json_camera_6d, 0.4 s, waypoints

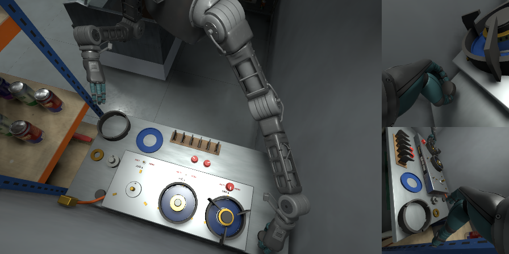R -400 -152 821, -32 64 70, 45 75 -48, 96, tips 15 -12 123, 21 106 124, 4 106 125, -13 107 122. L 290 434 740, 5 53 85, 44 -78 45, 36, tips 15 -21 124, 24 -71 125, 6 -71 125, -10 -42 56. Base. Camera 917, 4 -41 -91
{"right": {"position": [-0.400, -0.152, 0.821], "rotation": [0.836, -0.162, 0.525, 0.450, 0.751, -0.483], "gripper": 0.096, "thumb": [0.015, -0.012, 0.123], "index": [0.021, 0.106, 0.124], "middle": [0.004, 0.106, 0.125], "ring": [-0.013, 0.107, 0.122]}, "left": {"position": [0.290, 0.434, 0.740], "rotation": [-0.897, -0.348, 0.272, 0.439, -0.777, 0.452], "gripper": 0.036, "thumb": [0.015, -0.021, 0.124], "index": [0.024, -0.071, 0.125], "middle": [0.006, -0.071, 0.125], "ring": [-0.010, -0.042, 0.056]}, "base": [0.000, 0.000, 0.000]}

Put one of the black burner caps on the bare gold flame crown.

{"right": {"position": [-0.400, -0.151, 0.821], "rotation": [0.835, -0.162, 0.525, 0.449, 0.751, -0.483], "gripper": 0.096, "thumb": [0.015, -0.012, 0.123], "index": [0.021, 0.106, 0.124], "middle": [0.004, 0.106, 0.125], "ring": [-0.013, 0.107, 0.122]}, "left": {"position": [0.290, 0.399, 0.666], "rotation": [-0.897, -0.349, 0.271, 0.439, -0.776, 0.452], "gripper": 0.021, "thumb": [0.018, -0.055, 0.112], "index": [0.022, -0.053, 0.120], "middle": [0.006, -0.054, 0.119], "ring": [-0.011, -0.043, 0.056]}, "base": [0.000, 0.000, 0.000]}
